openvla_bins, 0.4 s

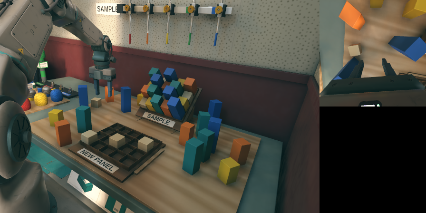R -264 -63 915, -6 92 38, 96 15 -23, 54. Base. Camera 408, 7 -92 -38

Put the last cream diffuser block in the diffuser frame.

92 128 163 128 120 126 125 128 128 128
